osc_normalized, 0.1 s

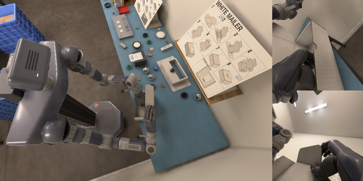R 545 -78 1028, 34 94 -6, -42 21 88, 36, tips 19 28 123, 20 78 125, 4 80 125, -13 84 121, -28 86 109. L 500 39 821, 31 11 -95, -27 96 2, 31, tips 15 -24 124, 21 -70 126, 4 -70 125, -12 -71 122, -27 -73 109. Base. Camera 459 -272 1824, -1 38 -93, 100 -3 -2

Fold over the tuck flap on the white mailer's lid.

[-0.013, -0.002, -0.018, -0.058, -0.040, -0.034, -0.04, 0.002, 0.011, 0.002, 0.001, -0.019, 0.001, 0.000, -0.014, 0.000, 0.000, -0.023, 0.000, -0.003, -0.018, 0.001, 0.000, 0.000, 0.000, 0.000, 0.000, 0.000, 0.35, 0.000, 0.000, 0.000, 0.000, 0.000, 0.000, 0.000, 0.000, 0.000, 0.000, 0.000, 0.000, 0.000, 0.000, 0.000, 0.000, 0.000, 0.000]
